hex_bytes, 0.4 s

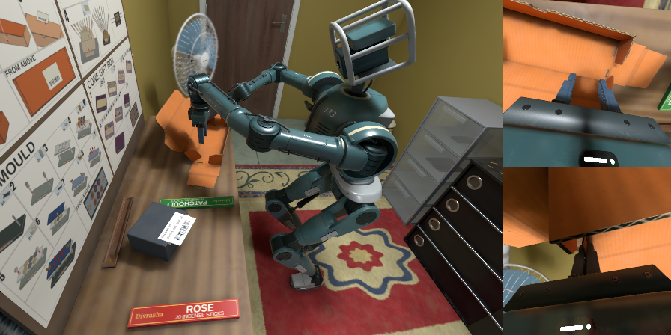R -141 594 1056, -72 69 1, -4 -2 -100, 2. L -129 544 813, 4 100 0, -5 0 -100, 42. Base. Camera 634, 7 64 77, 99 -11 0

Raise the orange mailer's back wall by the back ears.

7F980B7FB800800800FFF6A7A888CF80585A7FFBB2800800800
